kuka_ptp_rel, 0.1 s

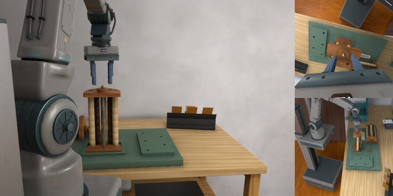R joints 15 11 19 108 -4 62 -27, 494 18 292, 1 0 -100, -54 84 0, 46. Torso joints 546. Base. Camera -384 -264 431, 97 13 -21, 14 -99 1

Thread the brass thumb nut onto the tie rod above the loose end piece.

PTP_REL {A1 0.93, A2 2.22, A3 1.96, A4 -3.59, A5 -1.39, A6 1.82, A7 -4.24}
